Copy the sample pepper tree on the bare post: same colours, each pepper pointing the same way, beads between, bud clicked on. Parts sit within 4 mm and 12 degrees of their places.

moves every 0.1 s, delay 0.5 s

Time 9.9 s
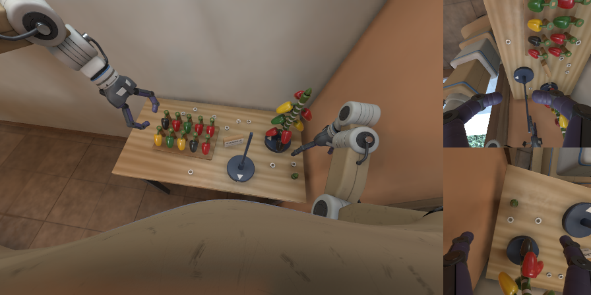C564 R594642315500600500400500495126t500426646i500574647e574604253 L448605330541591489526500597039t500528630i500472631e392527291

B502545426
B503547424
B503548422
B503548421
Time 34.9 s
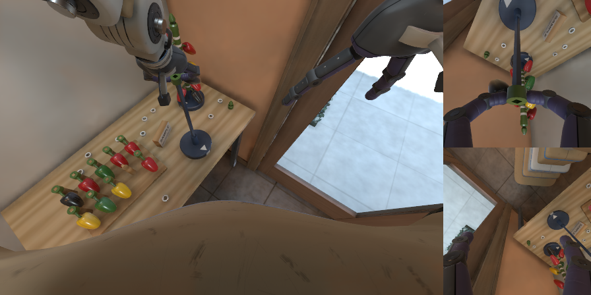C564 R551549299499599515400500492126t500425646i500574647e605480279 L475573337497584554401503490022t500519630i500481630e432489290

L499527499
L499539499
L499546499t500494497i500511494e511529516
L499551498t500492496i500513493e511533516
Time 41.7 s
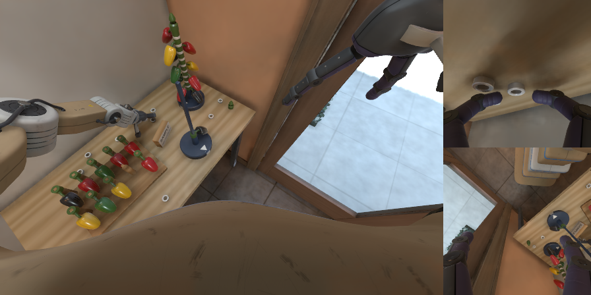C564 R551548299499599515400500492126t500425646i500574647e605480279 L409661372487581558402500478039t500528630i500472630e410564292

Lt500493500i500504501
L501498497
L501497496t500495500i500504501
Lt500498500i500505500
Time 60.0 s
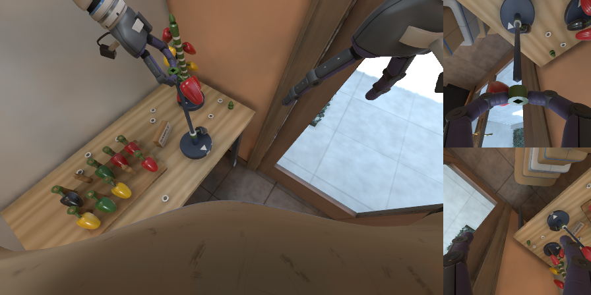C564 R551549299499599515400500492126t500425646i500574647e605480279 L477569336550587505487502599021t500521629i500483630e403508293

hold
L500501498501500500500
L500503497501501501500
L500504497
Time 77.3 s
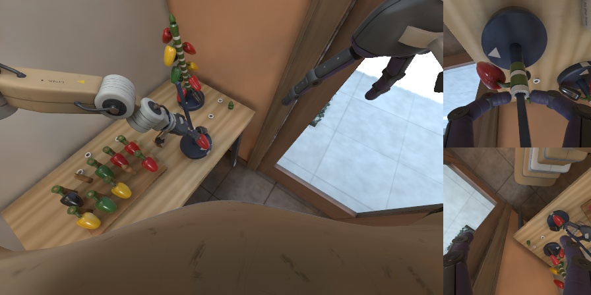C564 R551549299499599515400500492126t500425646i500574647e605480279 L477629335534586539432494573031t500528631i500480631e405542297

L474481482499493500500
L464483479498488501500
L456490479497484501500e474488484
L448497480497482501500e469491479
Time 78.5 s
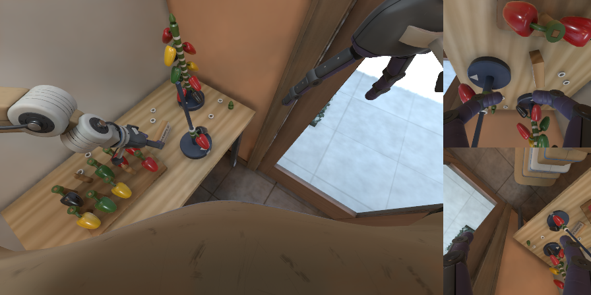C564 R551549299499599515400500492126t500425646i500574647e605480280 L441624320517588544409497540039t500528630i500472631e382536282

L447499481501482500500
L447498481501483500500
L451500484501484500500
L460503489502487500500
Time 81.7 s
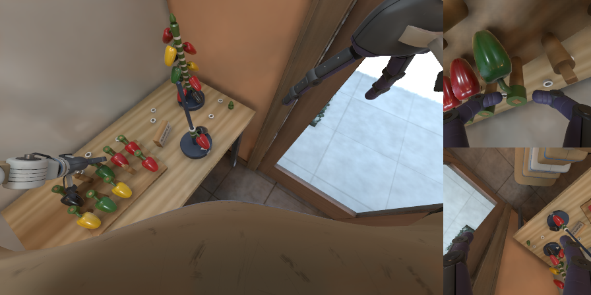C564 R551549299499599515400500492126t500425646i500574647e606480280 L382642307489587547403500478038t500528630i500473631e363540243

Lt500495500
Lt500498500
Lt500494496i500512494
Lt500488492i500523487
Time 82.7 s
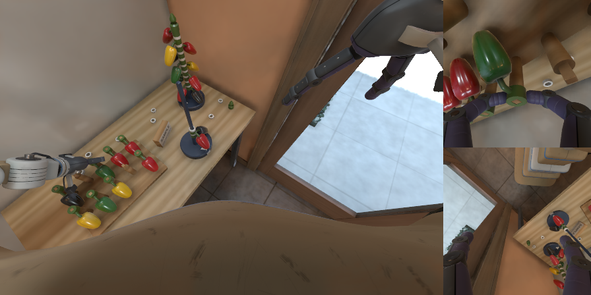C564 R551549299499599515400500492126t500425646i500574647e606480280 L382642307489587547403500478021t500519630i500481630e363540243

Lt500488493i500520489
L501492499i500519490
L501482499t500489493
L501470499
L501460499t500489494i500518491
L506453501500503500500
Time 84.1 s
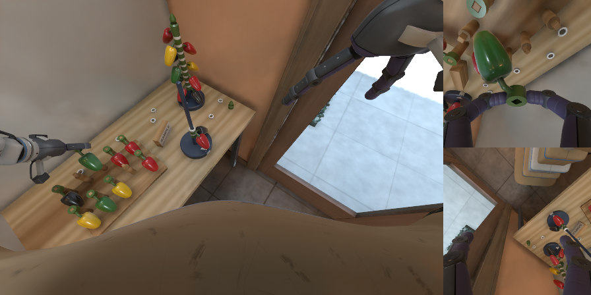C563 R551549299499599515400500492126t500425646i500574647e606481280 L392612311499587549400500497020t500519630i500481630e362534236

L553474516500525500500e518483542
L552471515500524500500
L552468514499524499500
L549466513499524499500
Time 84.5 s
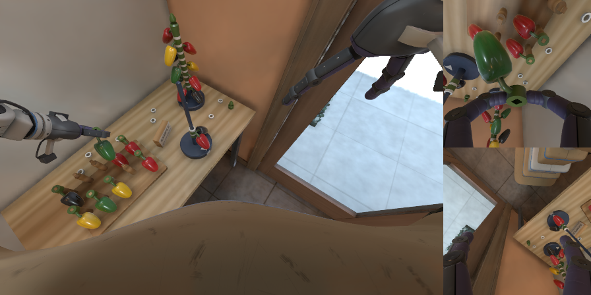C564 R551549299499599515400500492126t500425646i500574647e606480280 L413603318515588545405500531020t500519630i500481630e363532248

L550463514499524500500
L548464514499523500500
L548463514499524500500
L546467513500522500500t500490494i500517491
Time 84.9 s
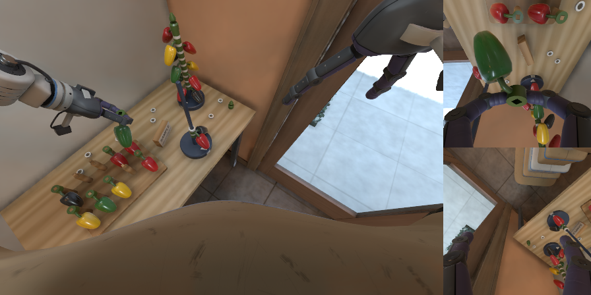C564 R551548299499599515400500492126t500425646i500574647e605480279 L438590326532588535424501566021t500519630i500481630e373522270

L543474511500519500500e541479523
L535483509500514500500
L526493506500508500500
L515500503501503500500
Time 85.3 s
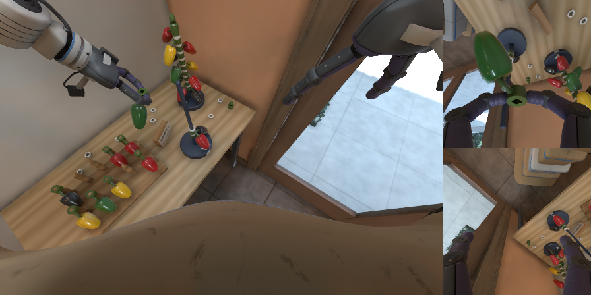C564 R551548299499599515400500492126t500425646i500574647e605480279 L457577331540589522449502586021t500519630i500481630e384515281

L506500501
L501499499
hold
hold
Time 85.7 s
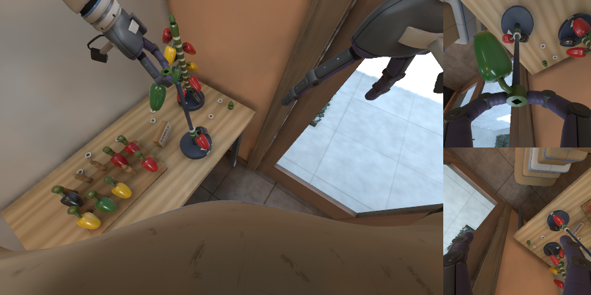C564 R551549299499599515400500492126t500425646i500574647e605480279 L475569336544589510473503596021t500519630i500481630e403507292

hold
hold
L499499498
hold
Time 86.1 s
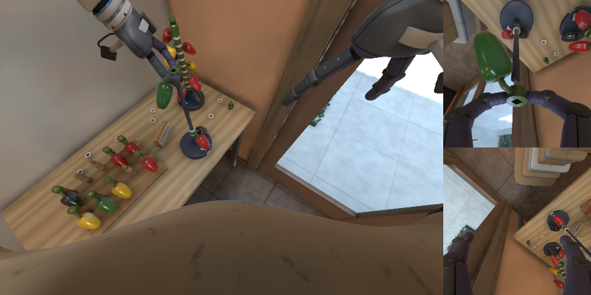C564 R551549299499599515400500492126t500425646i500574647e605480279 L477569336544589510474502596021t500519630i500481630e404507293

L499499498
hold
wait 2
L500501498499500501500
L501503498499500502500
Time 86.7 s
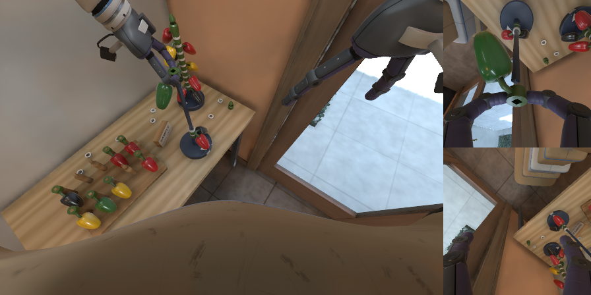C564 R551549299499599515400500492126t500425646i500574647e605480279 L477569336544589510474502596021t500519630i500481630e404507293

L502504498500500503500
L502504498500499503500
L501504498499499503500
L500504498
L500504498
L500505498
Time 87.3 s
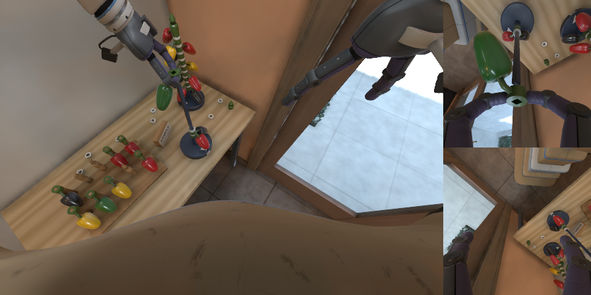C564 R551549299499599515400500492126t500425646i500574647e605480279 L477571336542590510473502596021t500519630i500481630e405507293

L500504498
hold
hold
hold
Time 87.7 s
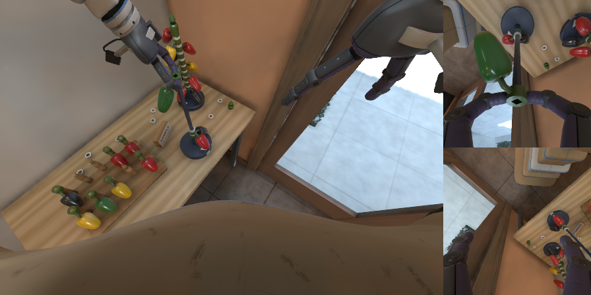C564 R551549299499599515400500492126t500425646i500574647e605480279 L477573336540591509473502596021t500519630i500481630e407507294

L500512499
L500526499
L500537499
L500544498
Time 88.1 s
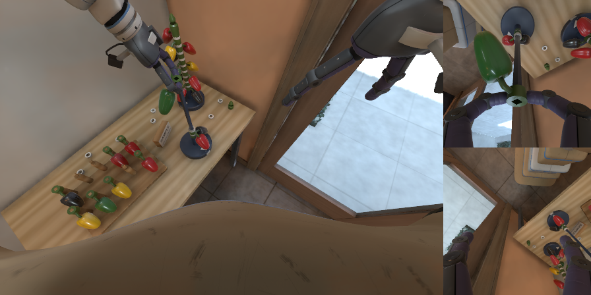C564 R551549299499599515400500492126t500425646i500574647e605480279 L477574335540591509473502596021t500519630i500481630e407508294

L500547498
L500547499
L500548499
L500547498e504527504
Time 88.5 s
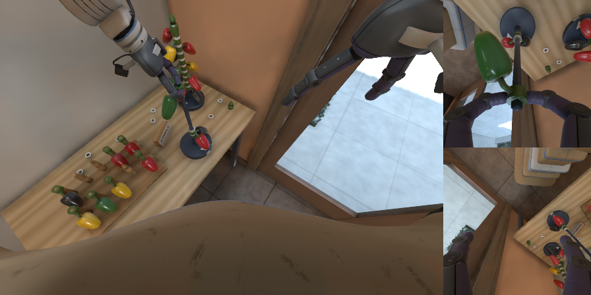C564 R551549299499599515400500492126t500425646i500574647e605480279 L477585336539591509473502596021t500519630i500481630e406514296

L500544498e505525502
L500540499e505525501
L500531499e505521501
L500521498e505513501
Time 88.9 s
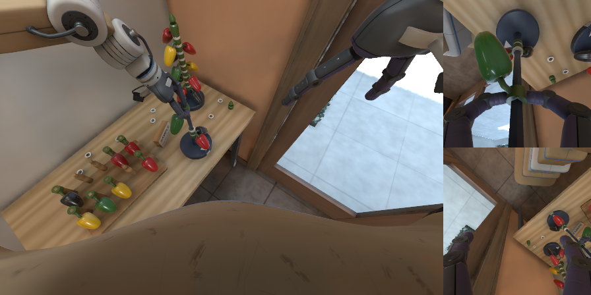C564 R551549299499599515400500492126t500425646i500574647e605480279 L477603336540591509473503596021t500519630i500481630e406524298

L500513499e502509499
L500508499e501507499
Le503504501
L500499499
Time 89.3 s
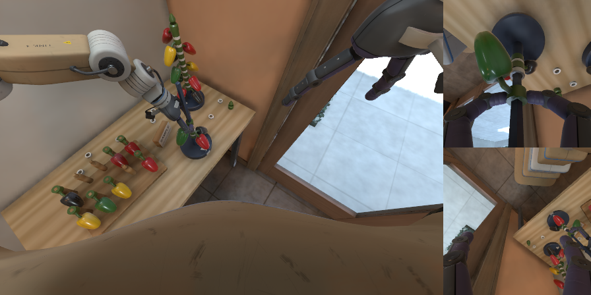C564 R551549299499599515400500492126t500425646i500574647e605480279 L477622335540591509473503596021t500519630i500481630e408535299

hold
hold
Lt500492496i500514494
Lt500497499i500505499
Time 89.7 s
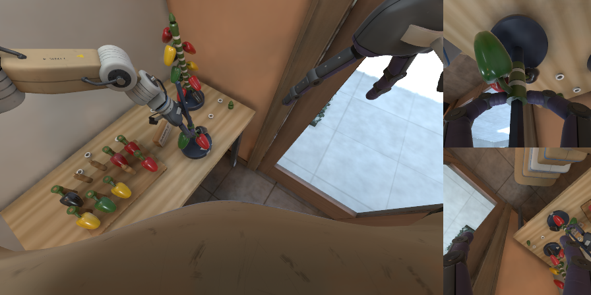C564 R551548299499599515400500491126t500425646i500574647e605480279 L477628335540591509473502596021t500519630i500481630e409539299

Lt500501500i500499500
Lt500503500i500497500
Lt500505500i500495499
Lt500509500i500492500
Lt500506500
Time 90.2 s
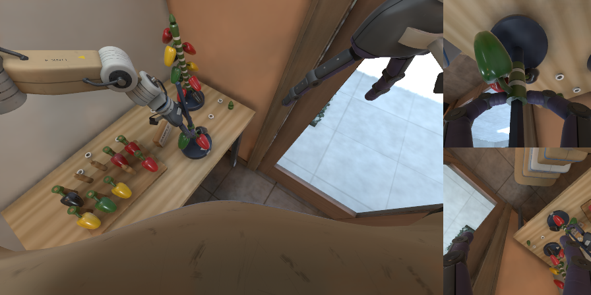C564 R551549299499599515400500492126t500425646i500574647e605480279 L477628336540591509473502596021t500519630i500481630e409540299

Li500496500
Li500499500
hold
L499498498
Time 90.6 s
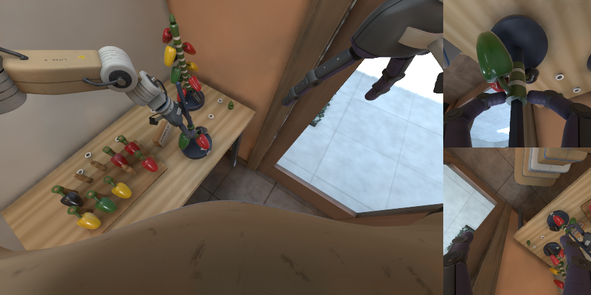C564 R551549299499599515400500492126t500425646i500574647e605480279 L477628336540591509473502596027t500522630i500478630e409540299

L492491496
L481484494501499500500
L468484493501494499500
L457488492500488499500
L448494492500484499500
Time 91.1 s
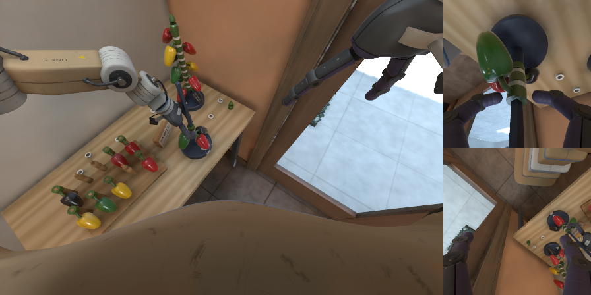C564 R551549299499599515400500492126t500425646i500574647e605480279 L477628335540591509473502596039t500528630i500472630e409540299

L443502493500482499500
L441508494501480498500e462502467
L441511495501480498500e467504466
L444512494501481499500
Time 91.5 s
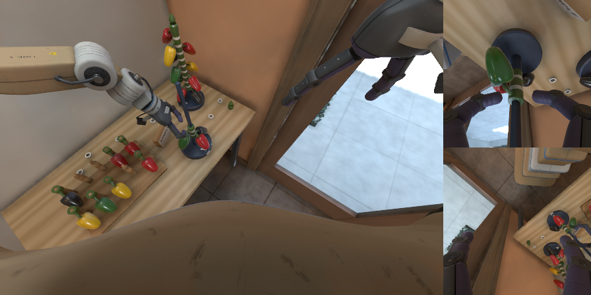C564 R551549299499599515400500492126t500425646i500574647e605480279 L464622333539591514464501593039t500528630i500472630e396537293

L442513493502480499500
L442512492503480499500
L442510491503480499500
L443508489503481499500
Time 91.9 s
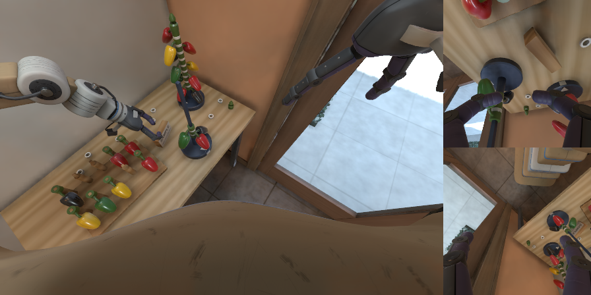C564 R551548299499599515400500491126t500425646i500574647e606480279 L440625331536590525439502579039t500528630i500472630e379537279

L444506488503481499500
L444504487504481499500
L444504486504481499500
L445505485504481499500
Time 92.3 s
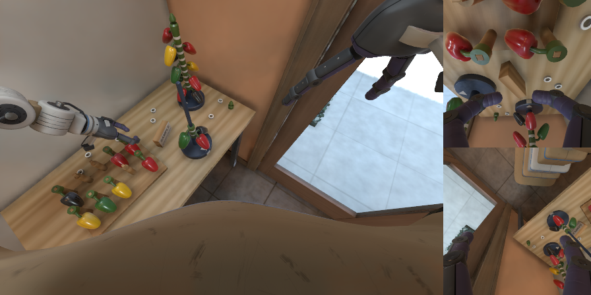C564 R551549299499599515400500492126t500425646i500574647e606480279 L417630329529588536421501561039t500528630i500472630e371540266

L445508486504481499500
L446515488504481500500
L449522491504482500500
L461527496504485501500e503512513
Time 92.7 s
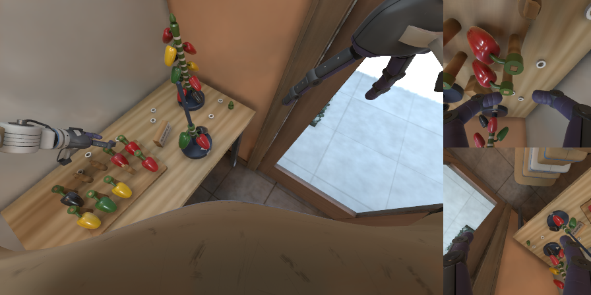C564 R551549299499599515400500492126t500425646i500574647e606480280 L389634324517586549405501533039t500528630i500472630e364540247

L475530500503489501500
L488526502502493501500
L498521500
L502510500
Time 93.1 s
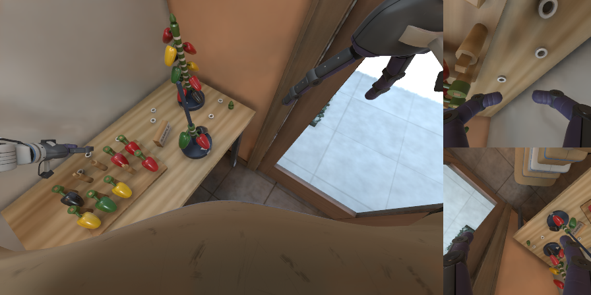C563 R551549299499599515400500491126t500425646i500574647e606480280 L367639320505583555400501508039t500528630i500472630e363540241

hold
hold
hold
hold
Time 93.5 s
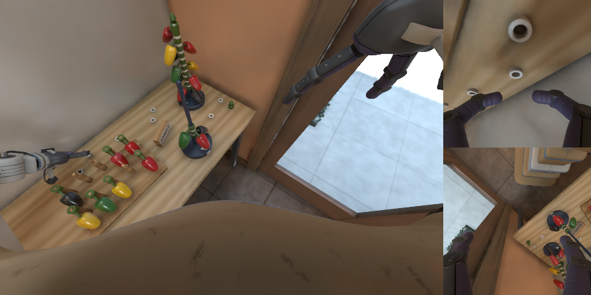C564 R551548299499599515400500492126t500425646i500574647e606480279 L357652320497581558400501494039t500528630i500472630e365547248

hold
L502498500
L502498501
hold
hold
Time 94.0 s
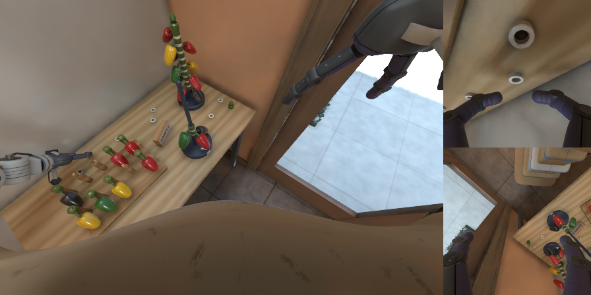C564 R551548299499599515400500492126t500425646i500574647e606480279 L357653320497581559400500494039t500528630i500472630e365548249

hold
L501506503
L500514507
L500515506
L501512503501501501500
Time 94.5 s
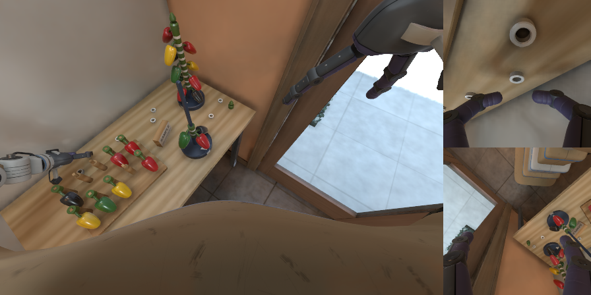C564 R551548299499599515400500492126t500425646i500574647e606480279 L357653321497581559400500494039t500528630i500472630e366548249

L500509499
L501505498
L501501499
L501499499
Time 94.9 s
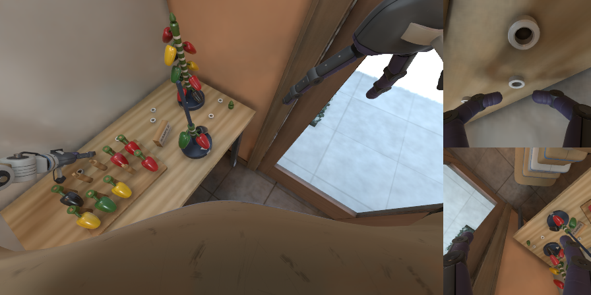C564 R551548299499599515400500492126t500425646i500574647e606480279 L357658323497581559400500495039t500528630i500472630e368553253

hold
hold
hold
hold
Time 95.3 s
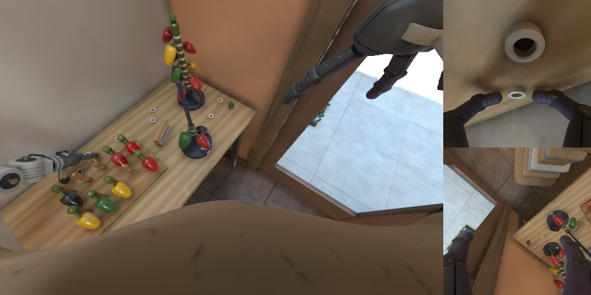C564 R551548299499599515400500492126t500425646i500574647e606480279 L357661323497581559400500495039t500528630i500472630e369555254

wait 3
L500499499t500494500i500505500
hold
L501499499i500505500
Lt500498500i500505500
Li500505500
Lt500498500i500505500
Lt500497500i500505500
Lt500496500i500505500
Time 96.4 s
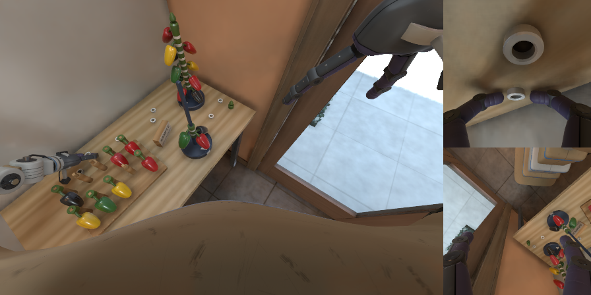C564 R551548299499599515400500492126t500425646i500574647e606480279 L357661323497581559400500495031t500524630i500476630e369556254

Lt500501500i500501500
Lt500497498i500507497
Lt500493495i500513492
Lt500489494i500517490
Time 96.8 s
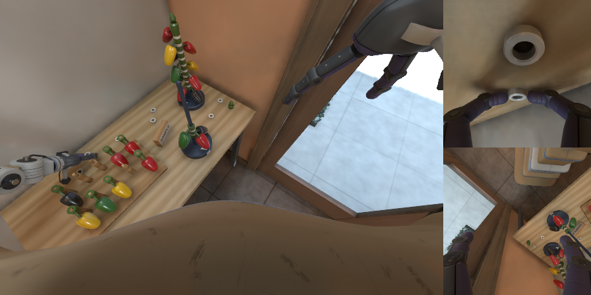C564 R551548299499599515400500492126t500425646i500574647e606480279 L357661323497581559400500495024t500521630i500481630e369556254

Li500515491
Lt500488494i500517491
L501496499
L502486500
L504473501500501500500
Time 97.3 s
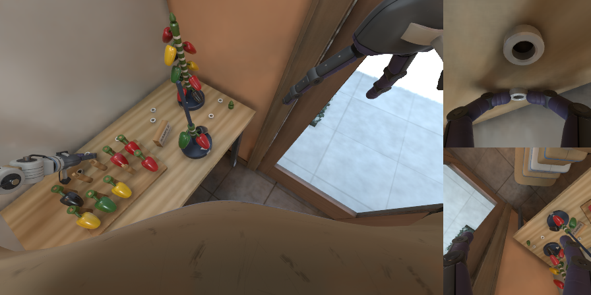C564 R551548299499599515400500492126t500425646i500574647e606480279 L357661323497581559400500495019t500520629i500485629e369556254

L512462504499508500500
L521455508499516500500
L532453512499522500500
L540454514498524499500
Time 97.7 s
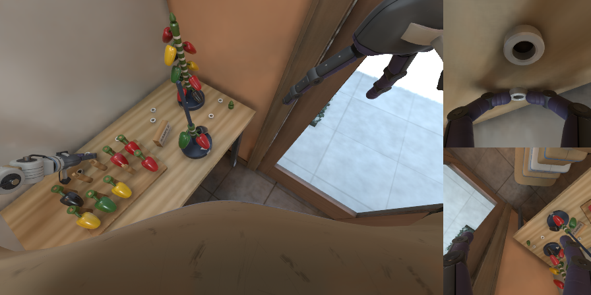C564 R551548299499599515400500492126t500425646i500574647e606480279 L357661323497581559400500495018t500519630i500485630e369556254

L545455516498524500500
L549456516499523500500
L551458514499522500500e502486514
L551460513499520500500
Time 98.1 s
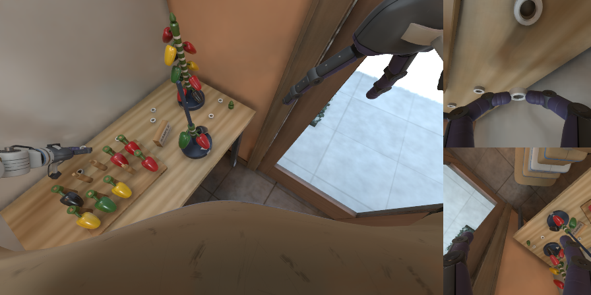C564 R551548299499599515400500492126t500425646i500574647e606480280 L363645326505581558401499510018t500519630i500485630e364543248

L552459512499519500500
L553461509499518500500
L554460508500516500500
L553461506500515499500
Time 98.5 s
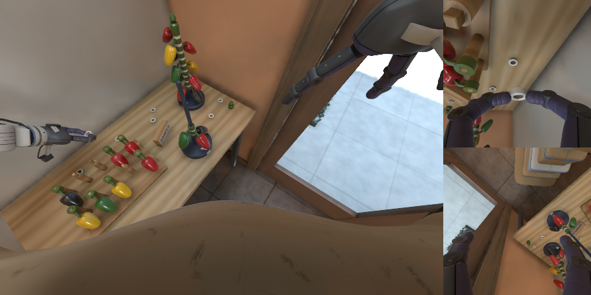C564 R551548299499599515400500492126t500425646i500574647e606480279 L381628332522582553408499539018t500519630i500485630e364538248

L554461504500514499500e511483525
L555461502500513499500
L553462500500511499500
L553462498500511499500
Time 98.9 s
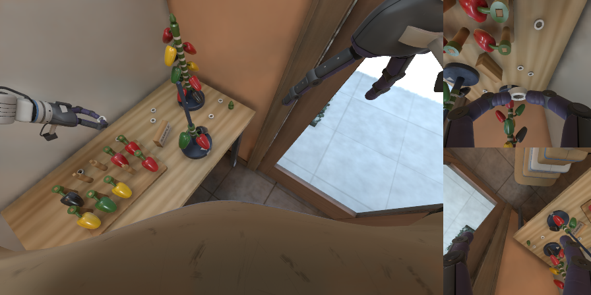C564 R551549299499599515400500492126t500425646i500574647e606480280 L402613336535582544422499563018t500519630i500485630e365533255

L553463497500511499500
L554464496500510499500
L556464495500509499500e525477526
L554467495500508499500
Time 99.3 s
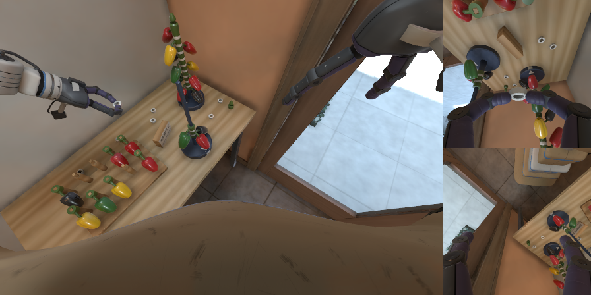C564 R551548299499599515400500492126t500425646i500574647e606480279 L425596338544582537437499577018t500519630i500485630e370527264

L550472496501507499500
L545478497501506499500
L535488498500505499500
L523496500
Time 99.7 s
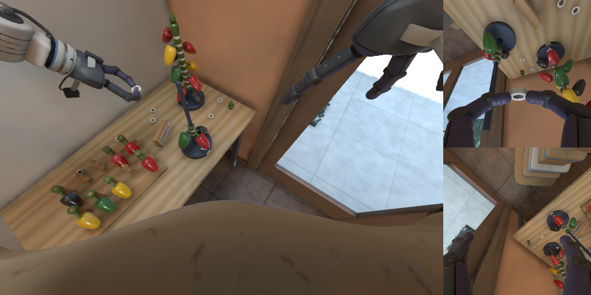C564 R551548299499599515400500492126t500425646i500574647e605480279 L451579337551581529451500587018t500519630i500485630e380516277

L511499500
L504499499
hold
hold
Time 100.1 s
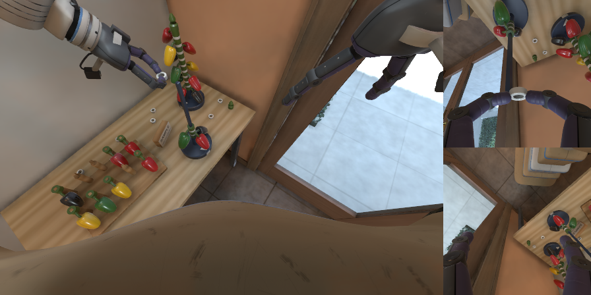C564 R551549299499599515400500492126t500425646i500574647e605480279 L472568336554581524460499592018t500519630i500485630e391510286

hold
hold
L499499499
hold
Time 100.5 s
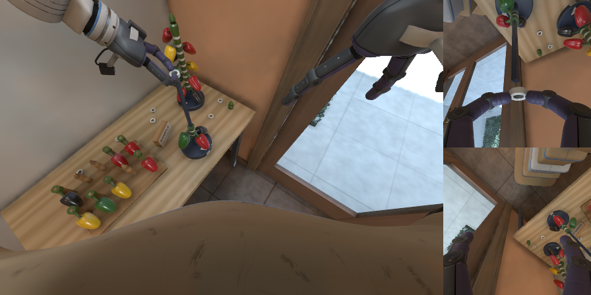C564 R551549299499599515400500492126t500425646i500574647e605480279 L476568336554581523461500592018t500519630i500485630e393510287

hold
hold
L501500498
L501502497500500501500
L502503497500500502500
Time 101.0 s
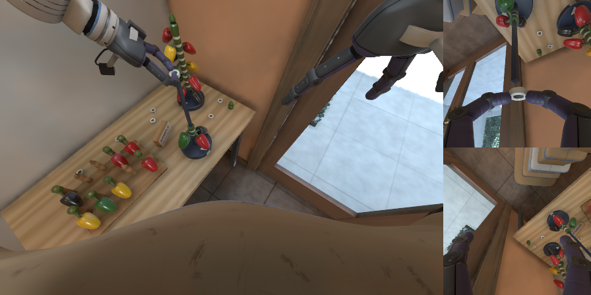C564 R551549299499599515400500492126t500425646i500574647e605480279 L476568336554581523461500592018t500519630i500485630e393511287

L502504497499500502500
L502504497499500502500
L501504498
L500504498
L500504498
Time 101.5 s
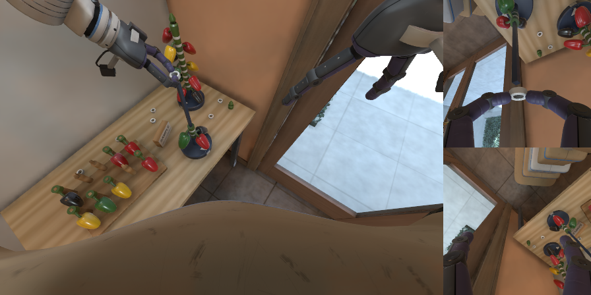C564 R551549299499599515400500492126t500425646i500574647e605480279 L476569335554581523461500592018t500519630i500485630e393511288

L500505499
hold
hold
hold
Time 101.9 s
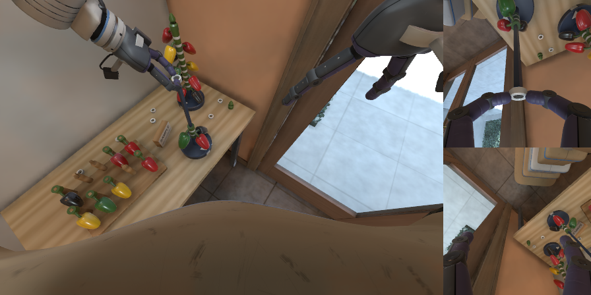C564 R551549299499599515400500492126t500425646i500574647e605480279 L476572335552583522461500592018t500519630i500485630e394511289

L500510498
L500523498
L500534499e500517505
L500541499
